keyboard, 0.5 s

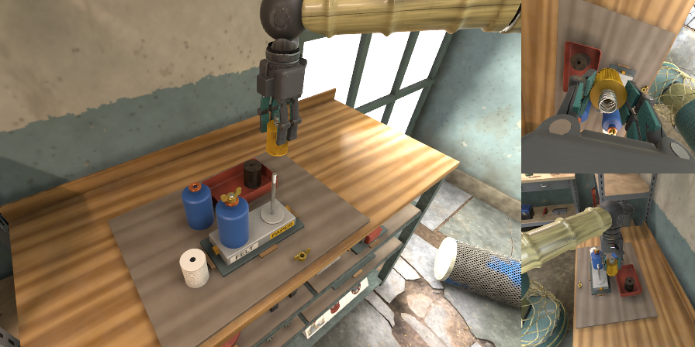R 44 343 552, 0 100 0, 58 0 -81, 49. Camera 593, 1 65 76, 100 -1 0

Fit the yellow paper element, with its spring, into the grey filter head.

> a9 r16 s74 x4
